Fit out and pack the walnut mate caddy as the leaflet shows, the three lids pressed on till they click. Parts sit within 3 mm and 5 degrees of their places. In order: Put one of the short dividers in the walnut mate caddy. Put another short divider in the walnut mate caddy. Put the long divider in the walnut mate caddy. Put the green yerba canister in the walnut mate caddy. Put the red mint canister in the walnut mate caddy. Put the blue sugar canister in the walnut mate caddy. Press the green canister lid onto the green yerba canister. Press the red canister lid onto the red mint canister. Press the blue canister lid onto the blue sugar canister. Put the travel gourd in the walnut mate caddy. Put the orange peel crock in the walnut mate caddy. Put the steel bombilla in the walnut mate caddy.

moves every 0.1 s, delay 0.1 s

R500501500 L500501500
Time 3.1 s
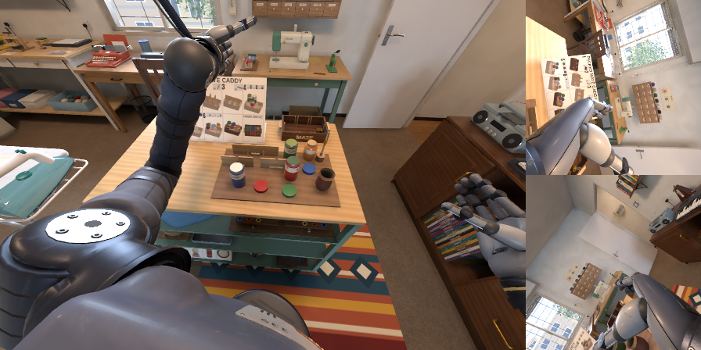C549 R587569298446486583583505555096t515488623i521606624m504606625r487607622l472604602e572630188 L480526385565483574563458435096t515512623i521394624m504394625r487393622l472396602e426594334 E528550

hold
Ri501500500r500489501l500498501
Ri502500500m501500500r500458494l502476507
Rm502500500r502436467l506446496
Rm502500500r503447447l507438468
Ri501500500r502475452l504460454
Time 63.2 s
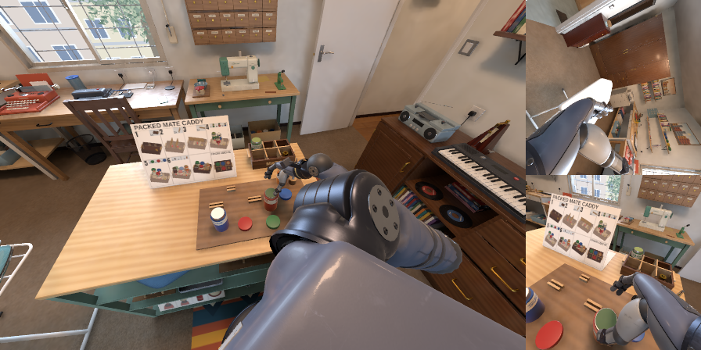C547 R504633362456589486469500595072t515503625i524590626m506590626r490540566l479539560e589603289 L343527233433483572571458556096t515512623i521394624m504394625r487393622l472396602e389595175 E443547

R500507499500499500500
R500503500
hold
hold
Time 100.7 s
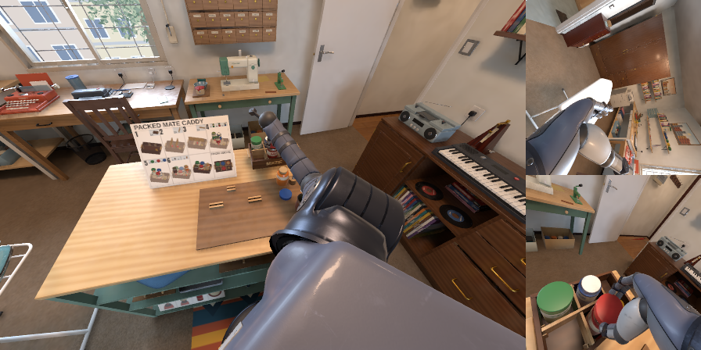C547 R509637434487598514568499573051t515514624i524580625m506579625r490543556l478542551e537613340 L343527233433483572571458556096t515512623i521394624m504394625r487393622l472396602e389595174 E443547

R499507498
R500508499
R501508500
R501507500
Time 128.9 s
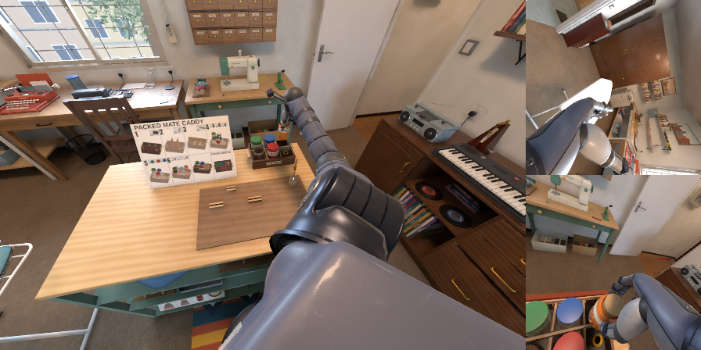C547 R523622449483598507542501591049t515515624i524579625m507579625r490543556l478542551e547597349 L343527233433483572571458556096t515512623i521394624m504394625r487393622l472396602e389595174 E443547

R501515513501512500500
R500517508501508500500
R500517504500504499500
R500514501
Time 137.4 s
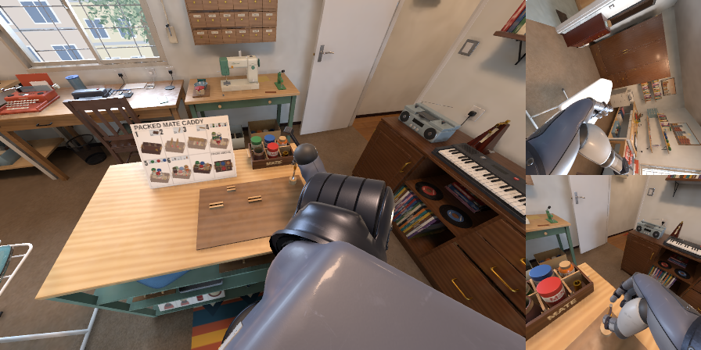C547 R533631393471587539580500560014t515527624i515567626m506543575r490540566l479539559e557629294 L343527233433483572571458556096t515512623i521394624m504394625r487393622l472396602e389595174 E443547

R500512500500501501500
R500517499
R500518500501500500500t500503501i500495500
R500515500t500504501
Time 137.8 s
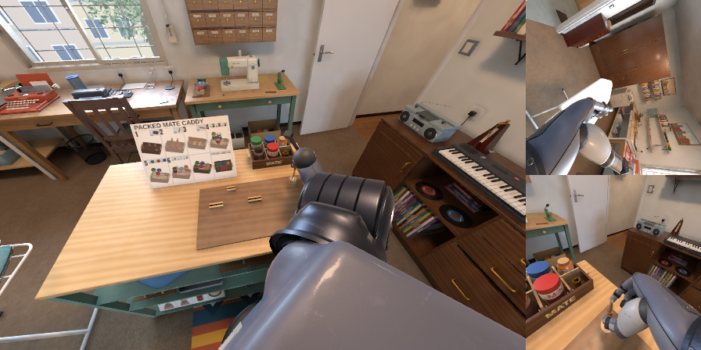C547 R532637393470587539580500560014t515527624i515567626m506543575r490540566l479539559e556630292 L343527233433483572571458556096t515512623i521394624m504394625r487393622l472396602e389595174 E443547

R500511500t500504500i500494500
R500506500t500506500i500494500
Rt500506500i500494500
Ri501494500
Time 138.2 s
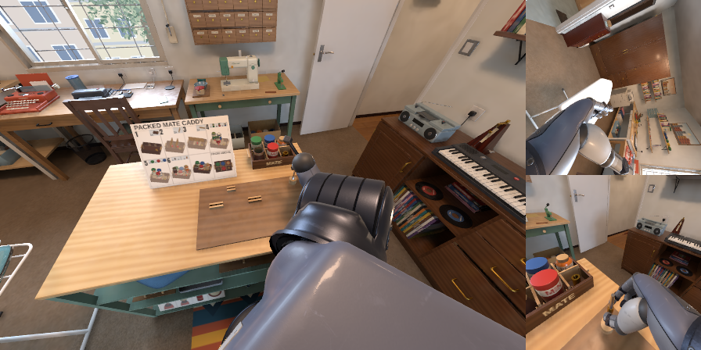C547 R532640393470587540580500560005t515532625i516560626m506544575r490540566l479539559e555631289 L343527233433483572571458556096t515512623i521394624m504394625r487393622l472396602e389595174 E443547

Rt500501500
Rt500506498i501493498m500500499r500500499
Rt501512496i502489496m500500497r500500497l500500498
Rt501516494i502486494
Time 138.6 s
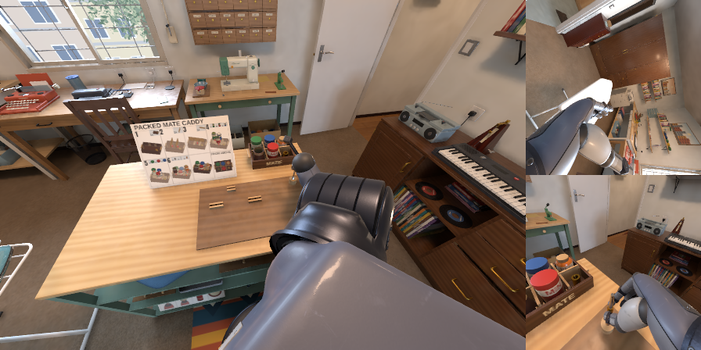C547 R532640393470587540580500560002t515533625i516557626m506544574r490540566l479539559e555631289 L343527233433483572571458556096t515512623i521394624m504394625r487393622l472396602e389595174 E443547

Rm500500497r500500497l501500497
R500500500t501513496i502487495m500500497r500500497
R500495500t501509498i501491497m500500497r500500497l501501498
R500489500t501507498i501492498m500500497r500500497l500500498e504497508
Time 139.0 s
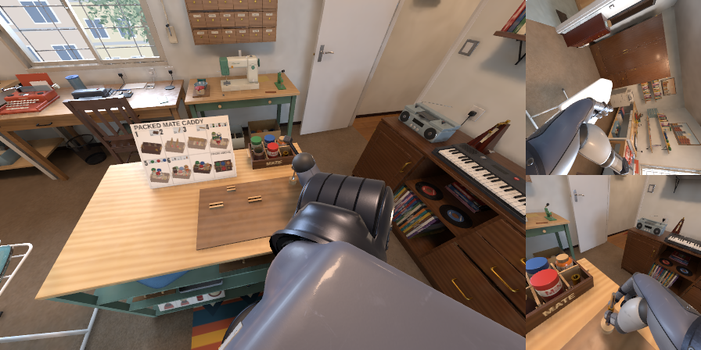C547 R532640393470587540580500560001t515535624i516557625m506544571r490540563l479540556e555631289 L343527233433483572571458556096t515512623i521394624m504394625r487393622l472396602e389595174 E443547

R500481500m500500497r500500497l500500498e505496513
R500477503i501492498m500500497r500501498l500500498e504496518
R498480514m500500497
R497486526499499500500
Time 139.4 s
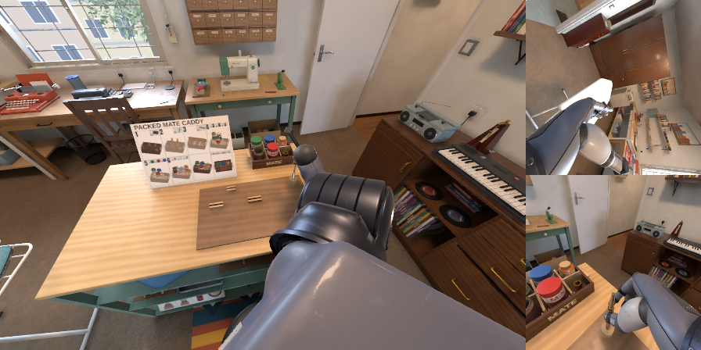C547 R532632394470587540580500560002t515534624i516557626m507544567r490540559l479540554e557629294 L343527233433483572571458556096t515512623i521394624m504394625r487393622l472396602e389595174 E443547

R496489538499498500500r499501499l500501499
R495489545500498500500
R494489548500498500500t502509498r500501499e494484546
R494489548t502510497i502490496m500501499r500501499e494481544
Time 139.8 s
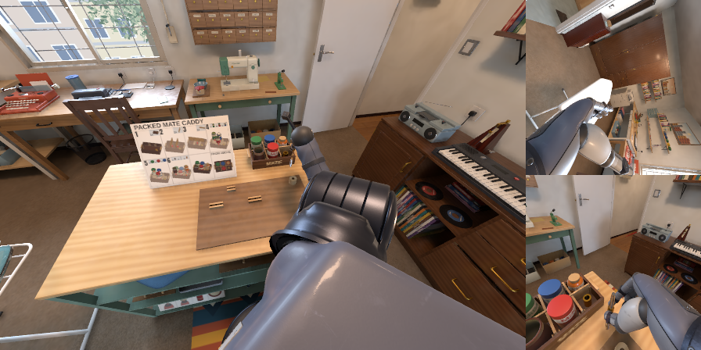C547 R530626412469587538578501562002t515534624i516557626m507544565r490541558l478541553e554626310 L343527233433483572571458556096t515512623i521394624m504394625r487393622l472396602e389595174 E443547

R495491547500498499500t502512497i502489496m500501498l500500499e492480541
R495494545t501513496i502487495r500501498e491481536
R496499537501499500500t501515495i502486495l500501499e492484527
R497504526501499500500t502516495i503485495m500500499
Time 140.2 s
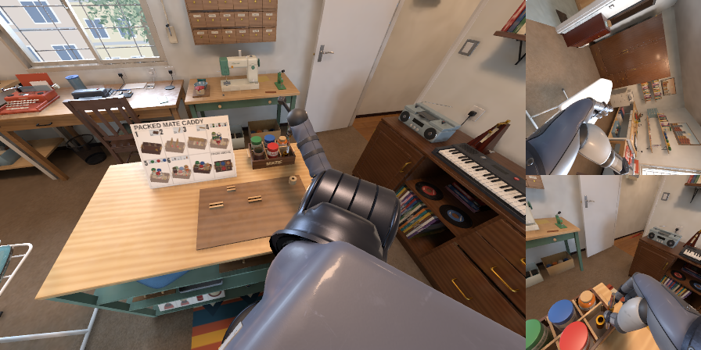C547 R528622432469588537577500564002t516534625i516557626m507545564r490542557l478541552e551618328 L343527233433483572571458556096t515512623i521394624m504394625r487393622l472396602e389595174 E443547

R498510513
R499512503
R500509499t501513496i501487495
Rt501508498i500491497
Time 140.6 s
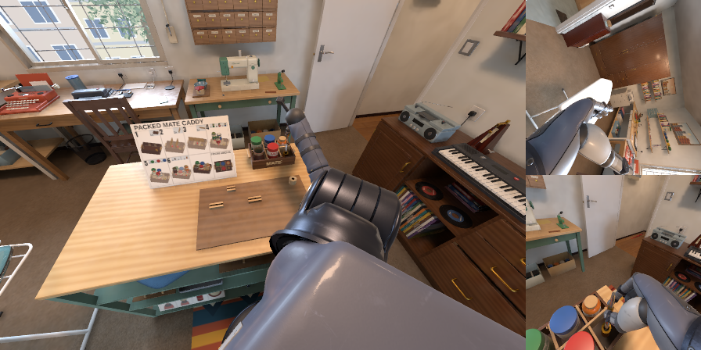C547 R527626437468587537576500565001t516535624i518557626m507545563r490543556l478542551e549616332 L343527233433483572571458556096t515512623i521394624m504394625r487393622l472396602e389595174 E443547

R500501500t501507498i499492497
Rm500500501r500500501l501499501
hold
R499502499m500499502
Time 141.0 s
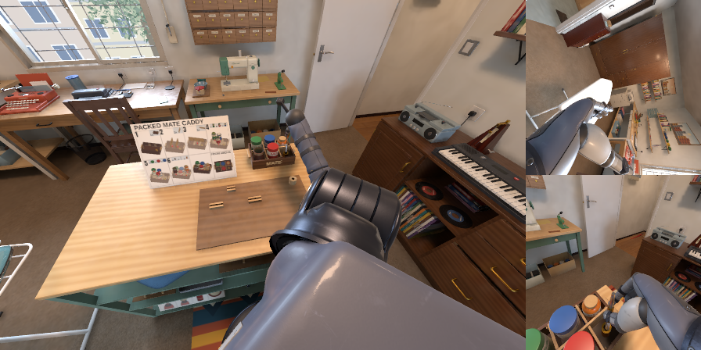C547 R527626437469587537576500564002t516534625i516557626m507545563r490543557l478542552e549616332 L343527233433483572571458556096t515512623i521394624m504394625r487393622l472396602e389595174 E443547

R499503499501500499500
R499504500502500499500
R499504500502499499500
R499503500
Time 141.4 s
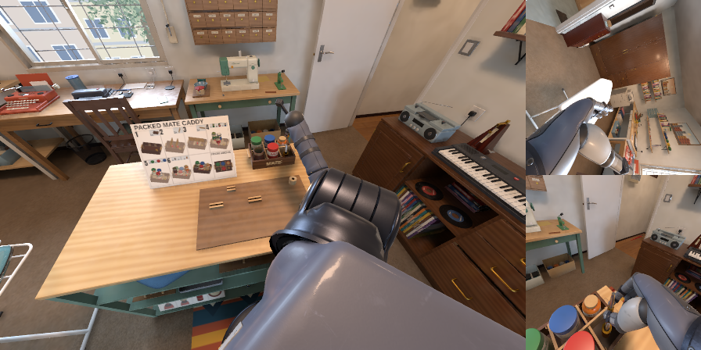C547 R527627437469587539576498565001t516534625i516557626m507544565r490543557l479541552e549617331 L343527233433483572571458556096t515512623i521394624m504394625r487393622l472396602e389595174 E443547

hold
hold
R500502499500501499500
R500503499501501499500
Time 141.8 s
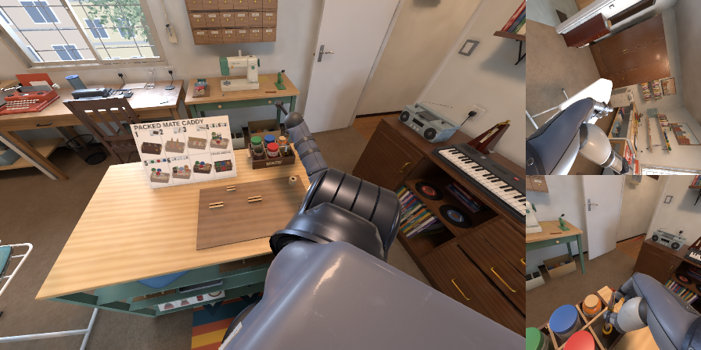C547 R527627437470587539576497565001t516534625i516557626m507544565r490543557l479541552e549617331 L343527233433483572571458556096t515512623i521394624m504394625r487393622l472396602e389595174 E443547

R500504500
R500504500
R500506500
R500508500
